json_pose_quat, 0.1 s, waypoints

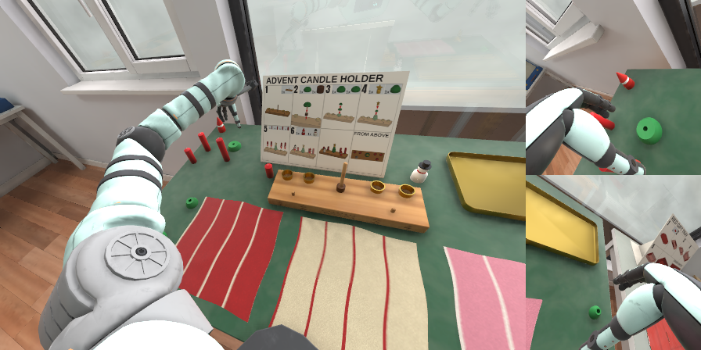R 610 -400 162, 0 0 -100, 97 -26 0, 81, tips 13 -10 103, 18 89 104, 3 90 105. L 546 611 148, 2 -1 -100, -10 -100 1, 76, tips 12 5 104, 18 -83 106, 3 -84 105. Base. Head 42 36. Camera 183 60 510, 44 54 -72, 65 -74 -16
{"right": {"position": [0.610, -0.400, 0.162], "rotation": [0.002, 0.794, 0.608, 0.000], "gripper": 0.081, "thumb": [0.013, -0.010, 0.103], "index": [0.018, 0.089, 0.104], "middle": [0.003, 0.090, 0.105]}, "left": {"position": [0.546, 0.611, 0.148], "rotation": [0.006, 0.999, -0.049, 0.009], "gripper": 0.076, "thumb": [0.012, 0.005, 0.104], "index": [0.018, -0.083, 0.106], "middle": [0.003, -0.084, 0.105]}, "base": [0.000, 0.000, 0.000], "head": [0.732, 0.630]}

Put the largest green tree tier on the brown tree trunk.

{"right": {"position": [0.610, -0.400, 0.161], "rotation": [-0.001, 0.791, 0.612, 0.001]}, "left": {"position": [0.554, 0.647, 0.131], "rotation": [0.000, 1.000, 0.006, 0.003], "thumb": [0.013, 0.005, 0.104], "middle": [0.003, -0.083, 0.105]}}
